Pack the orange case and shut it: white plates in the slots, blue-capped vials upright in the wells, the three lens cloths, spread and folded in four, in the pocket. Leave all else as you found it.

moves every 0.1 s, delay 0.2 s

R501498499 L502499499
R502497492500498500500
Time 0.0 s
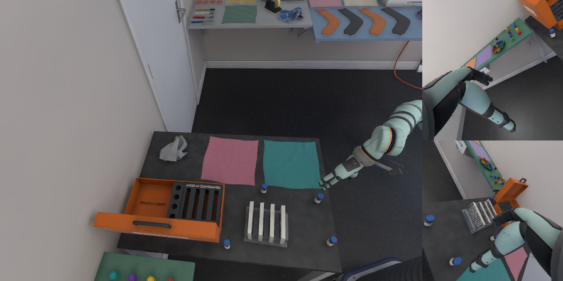C554 R587695338500600500404500472081t513490603i518589604m503590605e665668390 L587669230500600500596500528081t513510603i518411604m503410605e641637170

R502497482500496500500
R502496468500493500500 L501498499
R502494455500490500500
R503493449500488500500
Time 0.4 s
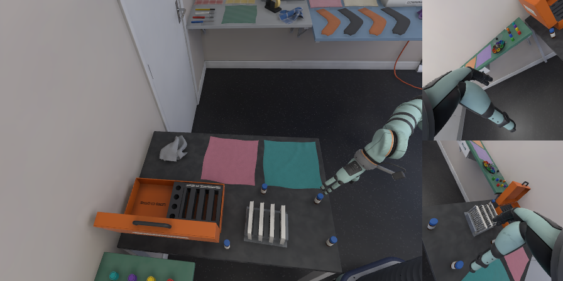C554 R587694331500600500406500466081t513490603i518589604m503590605e661664389 L587669230500600500596500528081t513510603i518411604m503410605e641637169

R503493447500487501500
R503494447499488501500
R504494447499488500500
R504493447499487500500
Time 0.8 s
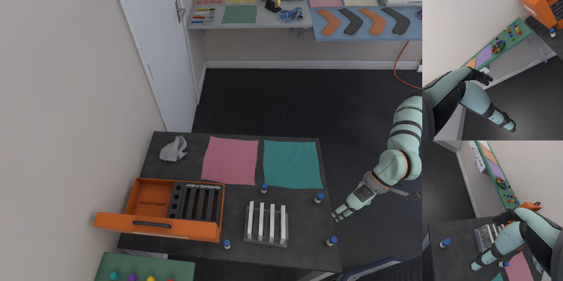C554 R587692308500600501414500450081t513490603i518589604m503590605e649648381 L587669230500600500596500528081t513510603i518411604m503410605e641637170

R503493447499487500500
R502494450499488500500e477471464
R503495456499490500500
R503495465498492500500
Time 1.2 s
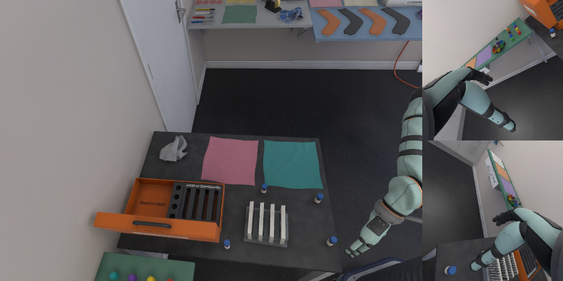C554 R588690285500600501424501435081t513490603i518589604m503590605e638632366 L587669230500600500596500528081t513510603i518411604m503410605e641637170

R502495474498494501500
R502497485499496501500
R502498494
hold
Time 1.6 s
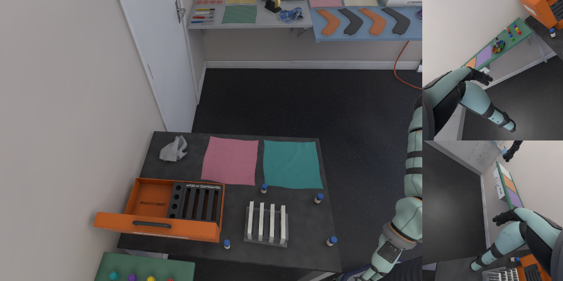C554 R588689274500600500430500428081t513490603i518589604m503590605e634627357 L587669230500600500596500528081t513510603i518411604m503410605e641637170

hold
hold
hold
R502497499
hold
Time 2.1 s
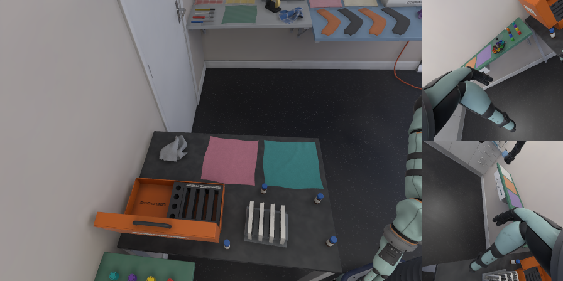C554 R588689274500600500431500428081t513490603i518589604m503590605e633627356 L587669230500600500596500528081t513510603i518411604m503410605e641637170

hold
hold
B499499500
B498496501
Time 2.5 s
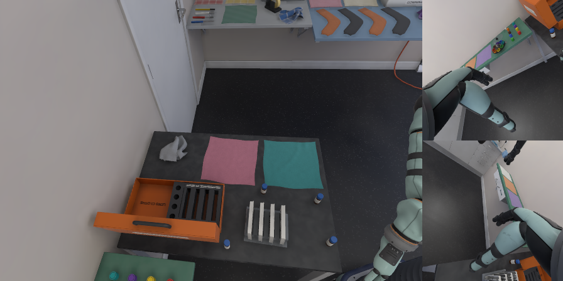C554 R588689274500600500431500428081t513490603i518589604m503590605e633627356 L587669230500600500596500528081t513510603i518411604m503410605e641637170

R502498500 B496491501
B493486502
B491482503
B489478503
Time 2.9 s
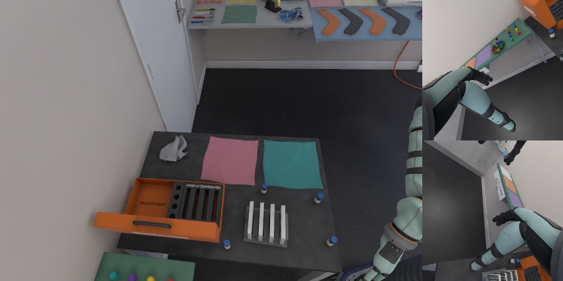C554 R589689275500600500431500427081t513490603i518589604m503590605e633627358 L588669232500600500596500528081t513510603i518411604m503410605e642637172

B487474503
B484469504
B482465505
B481462505
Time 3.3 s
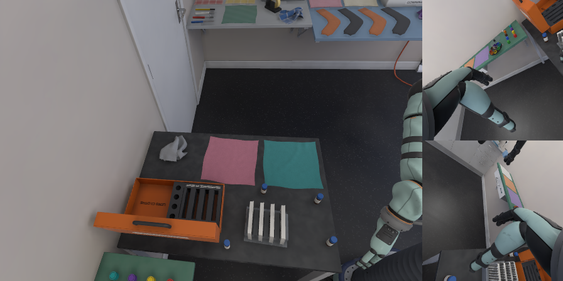C554 R591688288500600500432500427081t513490603i518589604m503590605e635627372 L590669244500600500596500529081t513510603i518411604m503410605e646637185

B480458506
B478455506
B476452506
B474448507
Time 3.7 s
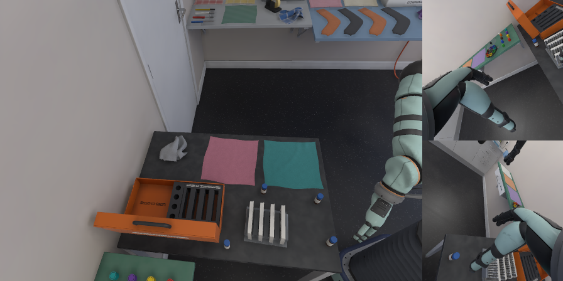C554 R594688306500600500433500425081t513490603i518589604m503590605e636627391 L594669263500600500595500531081t513510603i518411604m503410605e650637204

B473446508
B472443508
B471441508
B470440508
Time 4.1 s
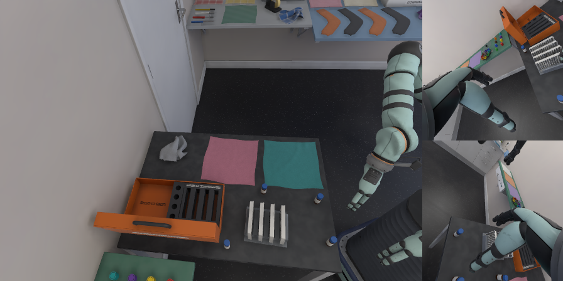C554 R598688330500600500435500424081t513490603i518589604m503590605e638627416 L599669287500600500594500533081t513510603i518411604m503410605e656637230

B469438508
B468436509
B468435509
B468434509
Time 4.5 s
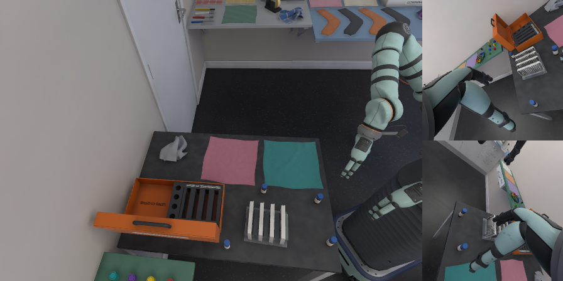C554 R601689357500600500437500422081t513490603i518589604m503590605e639627444 L603669314500600500593500536081t513510603i518411604m503410605e662637258

B468434509
B467434509
B467435509
B468435509
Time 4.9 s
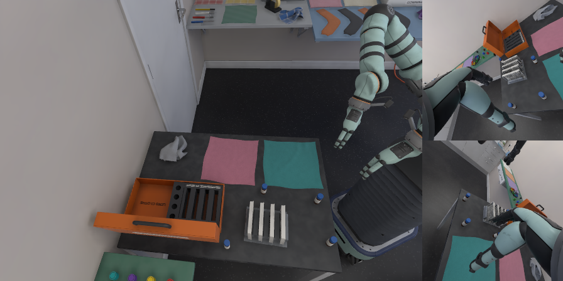C554 R604689387500600500439500420081t513490603i518589604m503590605e639627474 L607669344500600500592500538081t513510603i518411604m503410605e668637289

B468436509
B469437508
B470438508
B471440508
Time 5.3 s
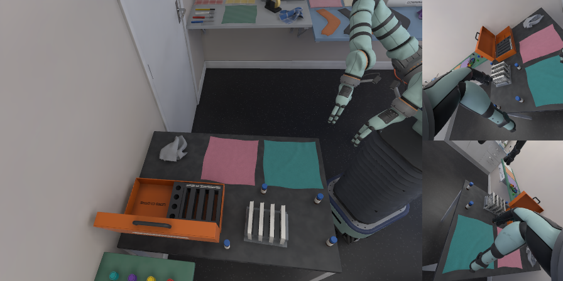C554 R606688416500600500442500419081t513490603i518589604m503590605e639627504 L611669372500600500591500541081t513510603i518411604m503410605e673637320

B471442508
B472445508
B474447507
B475449507
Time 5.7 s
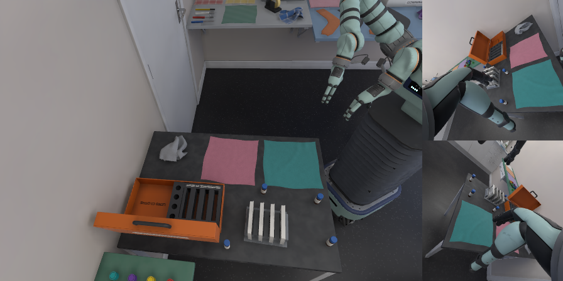C554 R607689442500600500444500417081t513490603i518589604m503590605e638627530 L613669399501600500590500543081t513510603i518411604m503410605e676637347

B476453507
B478456506
B480460505
B482464505
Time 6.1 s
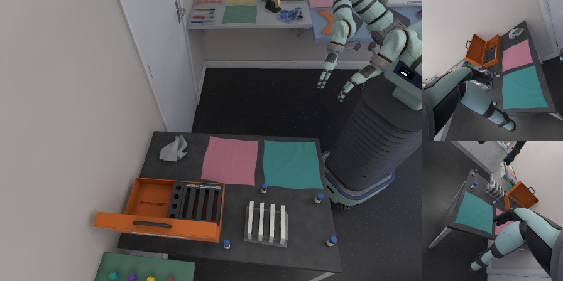C554 R607689463500600500445500416081t513490603i518589604m503590605e637627552 L614669420500600500589500545081t513510603i518411604m503410605e678637370

B484467505
B486471504
B488476503
B490480503
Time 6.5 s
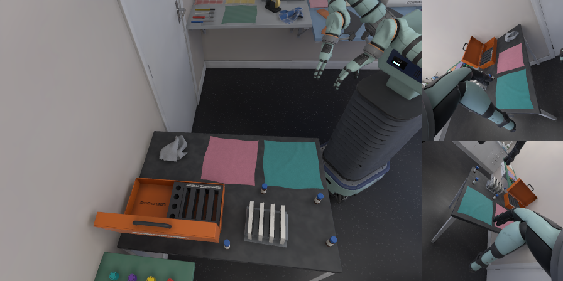C554 R608688478500600500446500416081t513490603i518589604m503590605e635627567 L615669435500600500589500546081t513510603i518411604m503410605e680637386

B492484502
B494488502
B496493501
hold
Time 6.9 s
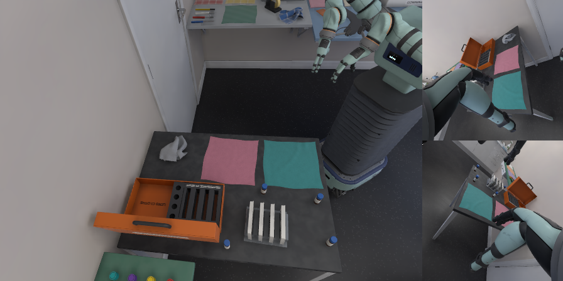C554 R607688485500600500447500415081t513490603i518589604m503590605e635627575 L615669443500600500588500547081t513510603i518411604m503410605e680637394

hold
hold
hold
hold
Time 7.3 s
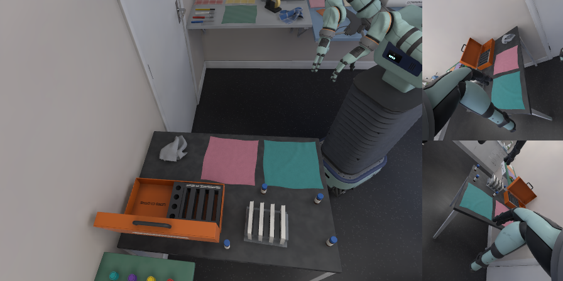C554 R608689485500600500447500415081t513490603i518589604m503590605e635627576 L615669443500600500588500547081t513510603i518411604m503410605e680637395

hold
hold
hold
hold
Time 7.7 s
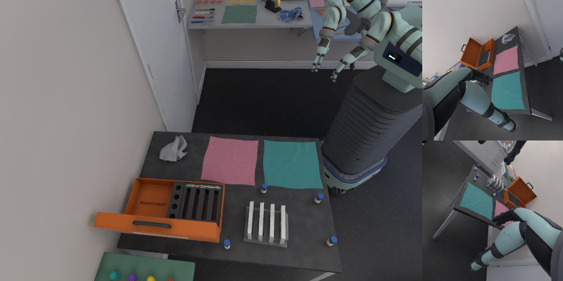C554 R608688486500600500447500415081t513490603i518589604m503590605e635627576 L615669443500600500588500547081t513510603i518411604m503410605e680637395

B501499500
B505495501
B510490503
B515485504
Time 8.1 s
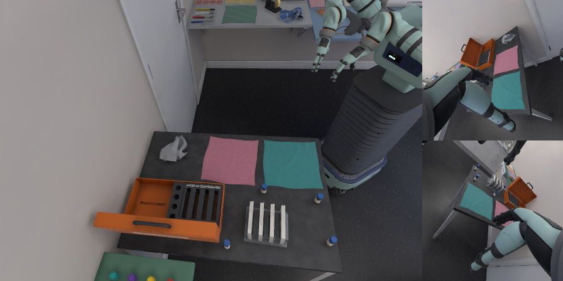C554 R607688486500600500447500415081t513490603i518589604m503590605e633627576 L615669443500600500588500547081t513510603i518411604m503410605e679637395

B520480505
B526475506
B530471508
B534467509
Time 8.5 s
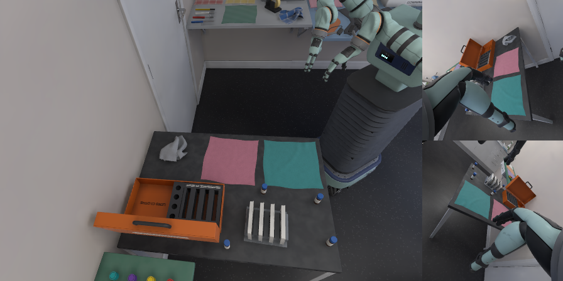C554 R595688487500600500448500414081t513490603i518589604m503590605e620627578 L603669445500600500588500548081t513510603i518411604m503410605e669637398

B538463510
B541460510
B544457511
B547455512
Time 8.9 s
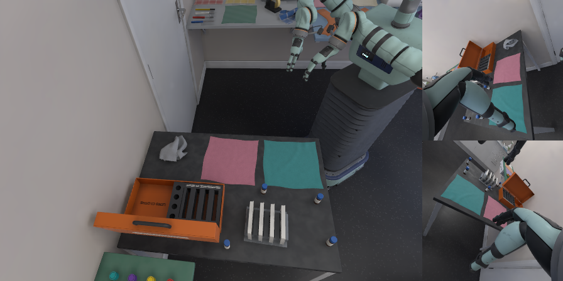C554 R574688490500600500451500413081t513490603i518589604m503590605e596627581 L583669448500600500586500551081t513510603i518411604m503410605e650637403

B549453513
B550452513
B550451513
B550451513
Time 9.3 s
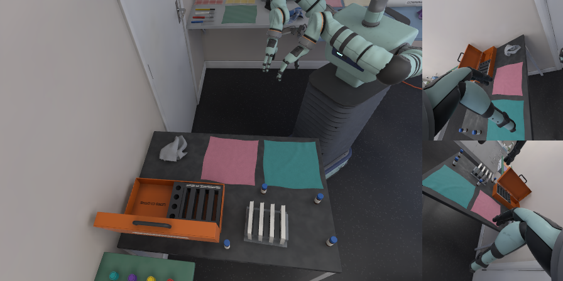C554 R549689492500600500454500411081t513490603i518589604m503590605e573627584 L560669450500600500584500554081t513510603i518411604m503410605e632637406

B550451512
B550452512
B548454512
B546456512
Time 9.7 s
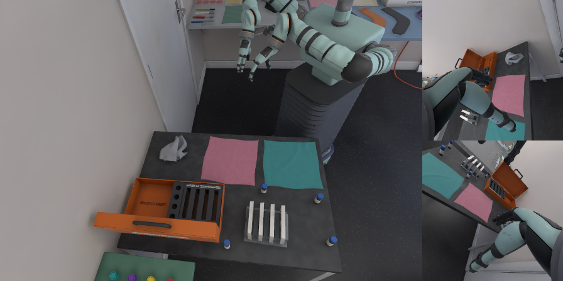C554 R515689494500600500458500409081t513490603i518589604m503590605e531627587 L528669453500600500582500557081t513510603i518411604m503410605e599637412

B543458511
B539461510
B536464509
B533469508
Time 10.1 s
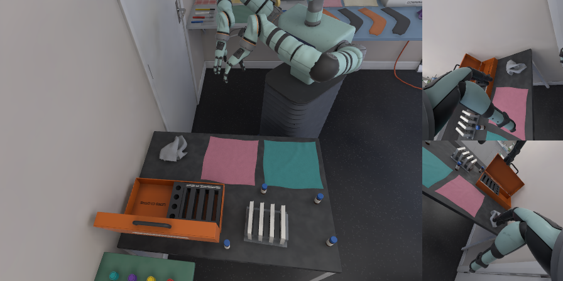C554 R490689494500600500461500408081t513490603i518589604m503590605e503627587 L504669453501600500580500560081t513510603i518411604m503410605e576637416

B528473507
B523477506
B518482505
B514487504
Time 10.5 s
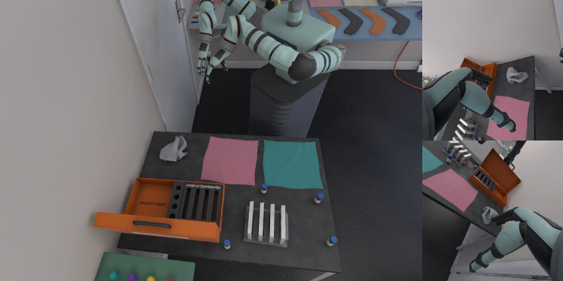C554 R473689494500600500463500407081t513490603i518589604m503590605e484627587 L488669453501600500579499562081t513510603i518411604m503410605e561637417

B508492502
B504497501
B508500501
B520500503
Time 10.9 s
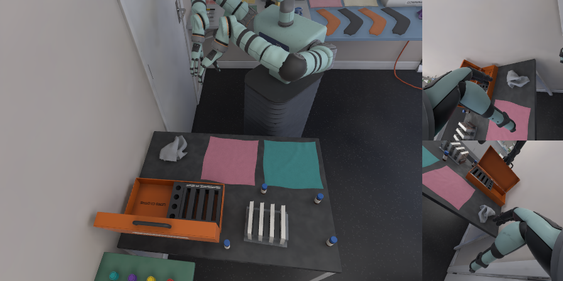C554 R467689494500600500464500407081t513490603i518589604m503590605e478627587 L483669453501600500578500562081t513510603i518411604m503410605e556637417

B533500506
B543500507
B550499508
B554499509
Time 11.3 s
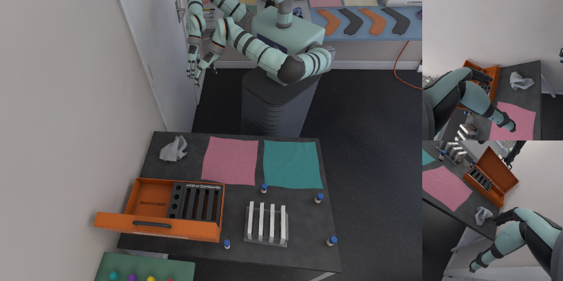C554 R459688484500600500465500406081t513490603i518589604m503590605e466627577 L475669444500600500577500564081t513510603i518411604m503410605e547637409

B553500509
B548500508
B540499506
B530499505
